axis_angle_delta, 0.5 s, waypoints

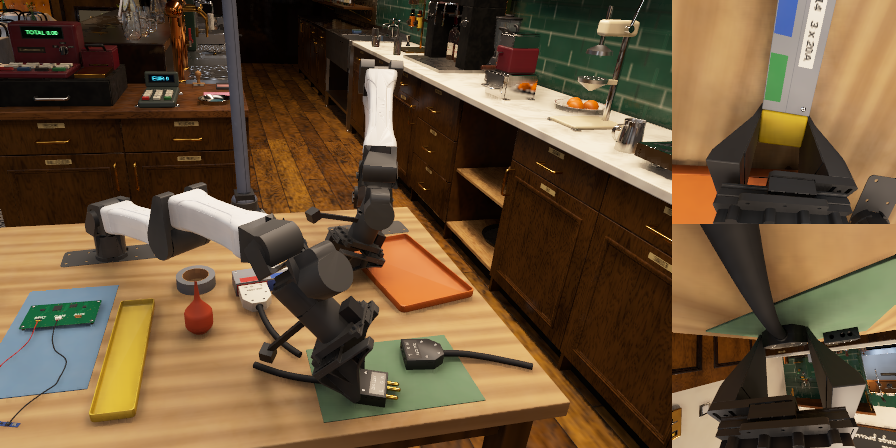R 586 86 16, 33 63 -70, -90 44 -3, 55. L 253 133 16, 3 -39 -92, -100 -4 -1, 50. Camera 1143 -135 565, -86 28 -43, 29 96 4

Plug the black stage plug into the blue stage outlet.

right position: 0.3 0.2 1.4; rotation: -0.16 -0.96 0.23 2.3; gripper: 4.4
left position: 0.3 0.3 1.0; rotation: 0.79 0.03 -0.62 2.7; gripper: 4.0
